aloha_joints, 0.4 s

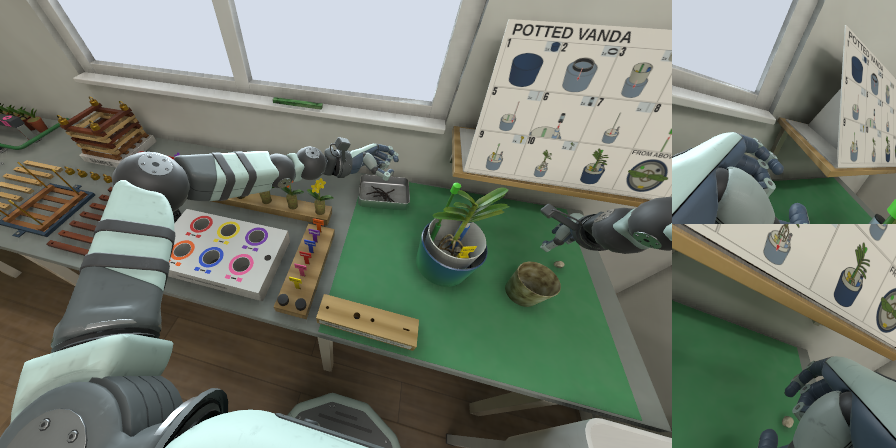R joints 135 38 17 97 30 7 -2, 591 -358 946, 12 18 -98, 84 -55 1, 24, tips 14 14 91, 14 65 92, 5 36 62, -8 34 55. L joints 100 31 54 77 -20 -14 3, 638 6 1040, -12 -96 -26, -99 12 0, 21, tips 14 -16 90, 14 -62 92, 5 -37 63, -8 -34 56. Torso joints 718. Base. Head 15 51. Camera 129 18 1445, 60 16 -78, 25 -97 0
[1.744, 0.544, 0.948, 1.344, -0.343, -0.253, 0.058, 0.26, 0.014, -0.016, 0.090, 0.014, -0.062, 0.092, 0.005, -0.037, 0.063, -0.008, -0.034, 0.056, 2.352, 0.666, 0.305, 1.686, 0.529, 0.124, -0.027, 0.29, 0.014, 0.014, 0.091, 0.014, 0.065, 0.092, 0.005, 0.036, 0.062, -0.008, 0.034, 0.055, 0.718, 0.000, 0.000, 0.000, 0.255, 0.895]

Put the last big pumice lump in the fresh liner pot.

[1.744, 0.545, 0.948, 1.344, -0.344, -0.253, 0.058, 0.26, 0.014, -0.015, 0.090, 0.014, -0.062, 0.091, 0.005, -0.037, 0.063, -0.008, -0.034, 0.055, 2.079, 0.615, 0.248, 1.326, 0.410, 0.001, -0.190, 0.29, 0.014, 0.014, 0.091, 0.014, 0.065, 0.092, 0.005, 0.037, 0.061, -0.008, 0.034, 0.055, 0.718, 0.000, 0.000, 0.000, 0.254, 0.895]
